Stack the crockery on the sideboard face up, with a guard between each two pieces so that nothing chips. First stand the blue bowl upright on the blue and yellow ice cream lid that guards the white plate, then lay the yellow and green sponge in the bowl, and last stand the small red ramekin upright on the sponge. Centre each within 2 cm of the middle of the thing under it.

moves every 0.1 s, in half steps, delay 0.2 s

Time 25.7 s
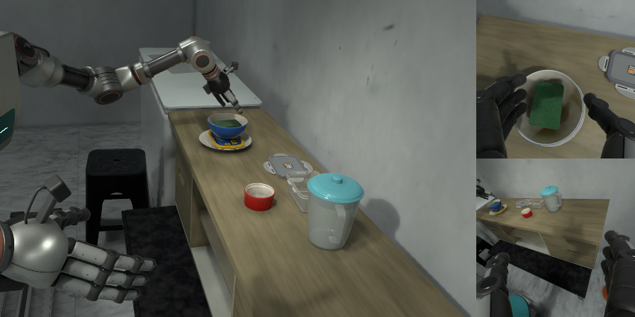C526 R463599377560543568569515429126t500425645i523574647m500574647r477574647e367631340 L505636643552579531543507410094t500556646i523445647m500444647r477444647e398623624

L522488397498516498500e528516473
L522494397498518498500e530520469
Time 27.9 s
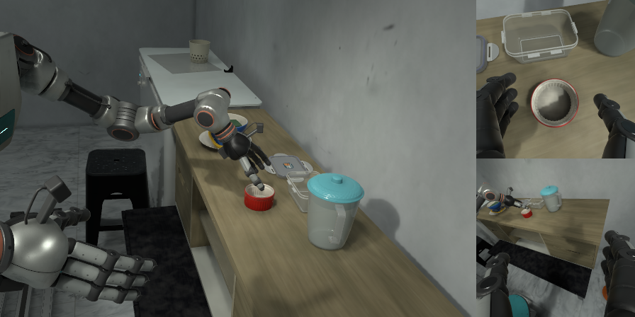C526 R463599377560543568569515429126t500425645i523574647m500574647r477574647e367631340 L526657547565576496494500400107t500564645i523439647m500439647r477439647e420640590

L500518500i500500499m500500499r500500499
L500534500t500491501i500503501m500503501r500503501
L500546500502500500500t500499500i500499500m500499500r500499500
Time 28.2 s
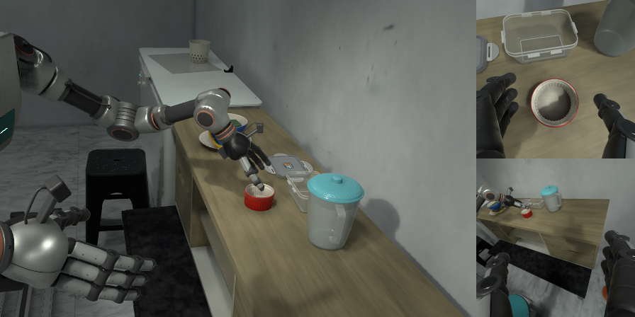C526 R463599377560543568569515429126t500425645i523574647m500574647r477574647e367631340 L526658546565576496494499400105t500562645i523440647m500439647r477439647e420641590

L498550500t500496500i500503500m500503500r500503500
L498548500t500502499i500501499m500501499r500501499
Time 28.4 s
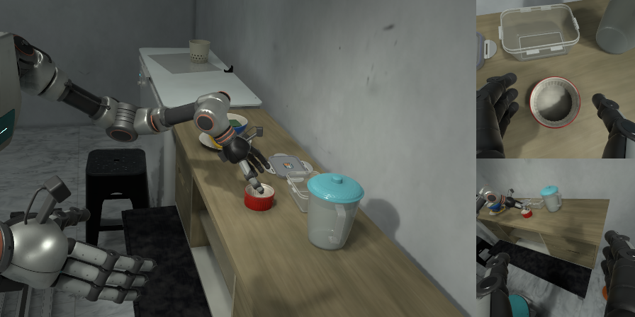C526 R463599377560543568569515429126t500425645i523574647m500574647r477574647e367631340 L526662546565576496494500400101t500559646i523440647m500440647r477440647e418642590

L500538500t500496499i500506499m500506499r500506499
L500522500t500491500i500510500m500510500r500510500
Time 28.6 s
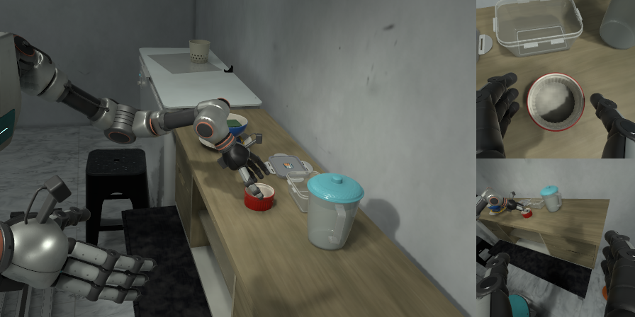C526 R463599377560543568569515429126t500425645i523574647m500574647r477574647e367631340 L526668547565576497494500400099t500558646i523441647m500441647r477441647e417644589

Lt500491500i500512500m500512500r500512500
Lt500492500i500512500m500512500r500512500
